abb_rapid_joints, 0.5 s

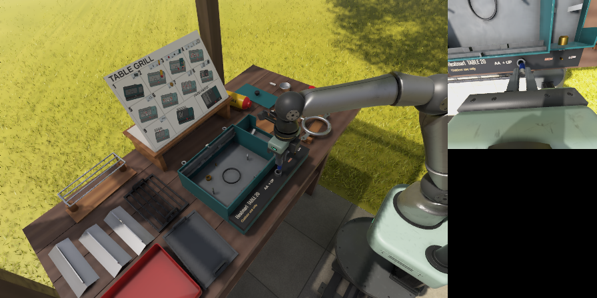R joints -17 24 27 76 -11 83 42, 482 311 148, 0 0 -100, 1 -100 0, 13. Torso joints 298. Base. Camera 259 778 775, 48 -46 -75, -74 -66 -7
MoveAbsJ [-16.5,24.0,27.3,76.0,-11.1,82.6,42.4], vmax, fine, tool0;
g_MoveTo 12.5;
Set_torso [297.7];
Set_base [0.0,0.0,0.0];

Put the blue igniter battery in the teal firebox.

MoveAbsJ [-16.5,24.2,27.2,77.6,-11.1,80.9,42.6], vmax, fine, tool0;
g_MoveTo 0.0;
Set_base [0.0,0.2,0.0];
